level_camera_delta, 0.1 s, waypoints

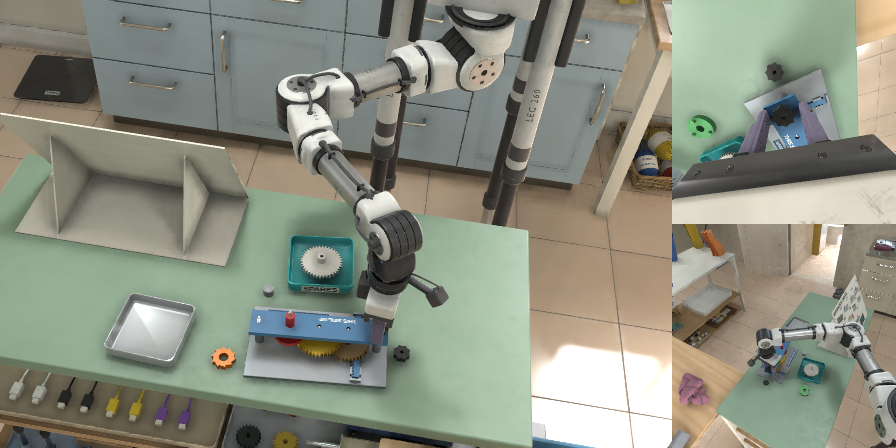R 137 1068 798, -1 100 0, -25 0 -97, 42. Base. Camera 2008, 4 72 69, 100 -6 0

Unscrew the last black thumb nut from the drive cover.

R500499500500538500460 B500500500
